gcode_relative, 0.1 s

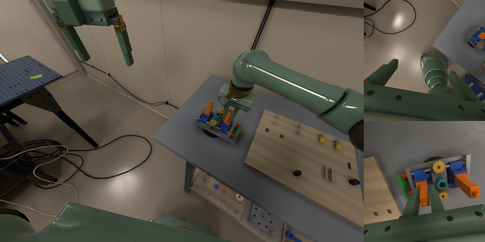R 532 -102 116, 1 0 -100, 38 93 0, 21. L 444 259 358, 0 0 -100, 0 -100 0, 110. Base. Camera 162 14 513, 61 12 -78, 19 -98 0

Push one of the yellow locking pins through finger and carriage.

T1 G91 G1 X-0.9 Y-0.4 Z13.1 A0.0 B-0.1 C-1.5 S21.0
